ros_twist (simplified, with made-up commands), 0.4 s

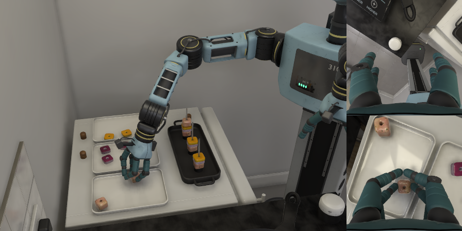R 656 -319 36, 39 -10 -91, -24 -97 0, 0, tips 19 -10 128, 19 6 126, -19 21 131, -19 -21 131. L 399 164 284, 0 0 -100, 0 -100 0, 112, tips 19 66 131, 19 -66 131, -19 -66 131, -19 66 131. Base. Camera 1164 384 837, -59 -59 -56, -70 71 -1

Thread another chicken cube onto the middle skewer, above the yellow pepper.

right_twist: {linear: {x: -0.107, y: 0.017, z: 0.142}, angular: {x: 0.00, y: 0.00, z: -0.18}}
right_gripper: {position: 0.000}
right_thumb: {thumb_x: 0.000, thumb_y: 0.000, thumb_z: 0.000}
right_index: {index_x: 0.000, index_y: 0.000, index_z: 0.000}
right_middle: {middle_x: 0.000, middle_y: 0.000, middle_z: 0.000}
right_ring: {ring_x: 0.000, ring_y: 0.000, ring_z: 0.000}
left_twist: {linear: {x: 0.000, y: -0.001, z: 0.000}, angular: {x: 0.00, y: 0.00, z: 0.00}}
left_gripper: {position: 0.112}
left_thumb: {thumb_x: 0.000, thumb_y: 0.000, thumb_z: 0.000}
left_index: {index_x: 0.000, index_y: 0.000, index_z: 0.000}
left_middle: {middle_x: 0.000, middle_y: 0.000, middle_z: 0.000}
left_ring: {ring_x: 0.000, ring_y: 0.000, ring_z: 0.000}
cmd_vel: {linear: {x: 0.000, y: 0.000}, angular: {z: 0.000}}
